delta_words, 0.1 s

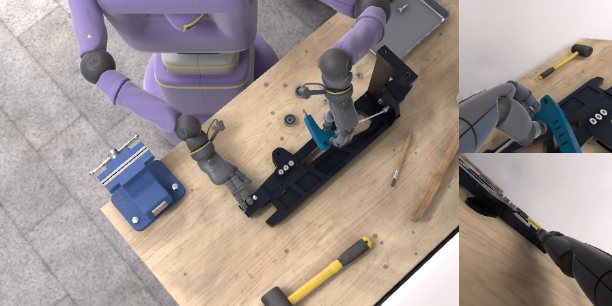R -131 1684 511, 24 91 -34, 51 -41 -76, 26, tips 51 88 63, 26 130 85, 7 130 85. L 124 1525 590, -26 96 -6, -58 -10 81, 11, tips 17 -25 105, 26 -51 106, 7 -51 106. Camera 1672, -8 94 34, 100 8 0

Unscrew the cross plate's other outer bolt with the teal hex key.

R left 5 down 15 away 1 tipaway 3 cw 1 tipleft 2 close 15t500501500i492487513m492487513 L down 13 near 7 tipaway 3 ccw 1 tipright 3 close 11t504463481i500524485m500516492
